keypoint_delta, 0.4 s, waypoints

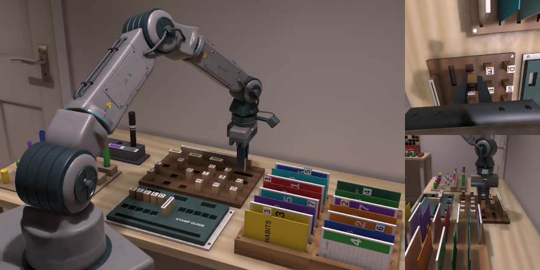R 119 646 1246, 0 100 0, -40 0 -92, 17. Base. Camera 1532, 0 41 91, 100 -1 0

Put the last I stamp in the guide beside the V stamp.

R358492441497500494502500506 B500500500
